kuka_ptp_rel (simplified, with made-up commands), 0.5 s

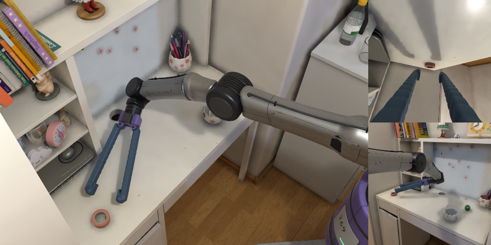R joints 38 93 31 64 93 53, 914 -222 81, 32 88 -34, -94 34 0, 90. Torso joints 225. Camera 678 433 1277, -4 -62 -78, -100 7 0

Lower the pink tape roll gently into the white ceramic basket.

PTP_REL {A1 -0.51, A2 0.62, A3 -0.27, A4 0.26, A5 -0.56, A6 -0.05}
GRIP(82.5)
